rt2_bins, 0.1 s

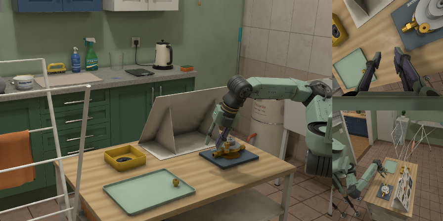R 628 -38 125, 35 -1 -94, -75 -60 -28, 34. Base. Camera 95 1178 681, 50 -81 -31, -85 -53 3

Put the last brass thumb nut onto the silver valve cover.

0 132 147 124 115 130 163 183 128 128 128
